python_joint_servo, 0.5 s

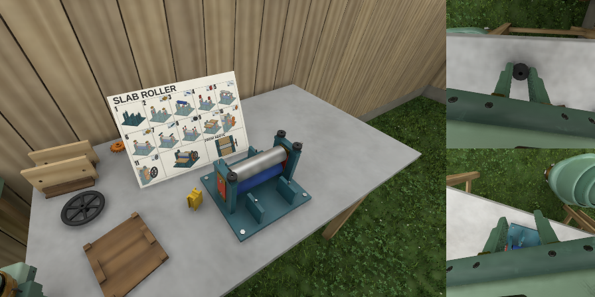R joints 95 91 -65 125 -129 139 105, 323 -418 303, 0 1 -100, -84 54 0, 44. L joints 71 87 -104 132 78 -72 -3, 274 368 17, 1 -1 -100, 97 25 1, 25. Torso joints 322. Base. Head -6 43. Camera 155 -8 563, 73 -7 -68, -10 -100 0
right.servo_j([1.666, 1.597, -1.129, 2.182, -2.256, 2.426, 1.833])
right.gripper.move(0.044)
left.servo_j([1.233, 1.524, -1.818, 2.306, 1.365, -1.250, -0.047])
left.gripper.move(0.025)
torso.move(0.322)
base.move(0.000, 0.000, 0.000)
head.move(-0.097, 0.752)

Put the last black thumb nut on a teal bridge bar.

right.servo_j([1.665, 1.595, -1.130, 2.179, -2.257, 2.425, 1.832])
left.servo_j([1.336, 1.404, -1.701, 2.291, 1.599, -1.463, 0.103])
left.gripper.move(0.019)
